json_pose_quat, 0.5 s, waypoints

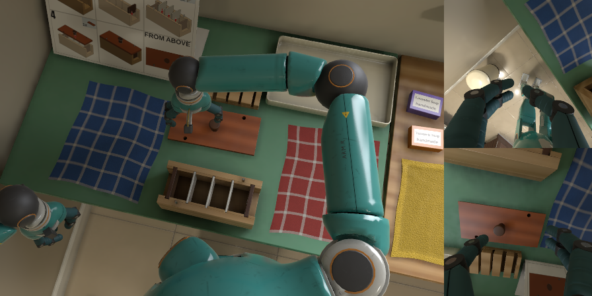R 497 -91 110, 0 0 -100, 32 95 0, 95, tips 0 -58 145, 12 54 146, -12 54 146. L 324 269 158, -2 4 -100, 30 -95 -4, 13, tips 0 16 145, 12 -15 146, -12 -15 147. Base. Camera 86 -32 1121, 30 -9 -95, -32 -95 -1
{"right": {"position": [0.497, -0.091, 0.110], "rotation": [0.000, 0.164, 0.986, 0.000], "gripper": 0.095, "thumb": [0.000, -0.058, 0.145], "index": [0.012, 0.054, 0.146], "middle": [-0.012, 0.054, 0.146]}, "left": {"position": [0.324, 0.269, 0.158], "rotation": [0.019, -0.988, -0.150, 0.008], "gripper": 0.013, "thumb": [0.000, 0.016, 0.145], "index": [0.012, -0.015, 0.146], "middle": [-0.012, -0.015, 0.147]}, "base": [0.000, 0.000, 0.000]}

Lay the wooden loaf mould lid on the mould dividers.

{"right": {"position": [0.492, -0.139, 0.077], "rotation": [0.002, 0.261, 0.965, 0.001], "gripper": 0.060, "thumb": [0.000, -0.044, 0.145], "index": [0.012, 0.031, 0.146], "middle": [-0.012, 0.031, 0.146]}, "left": {"gripper": 0.014, "index": [0.012, -0.014, 0.147], "middle": [-0.012, -0.014, 0.147]}}
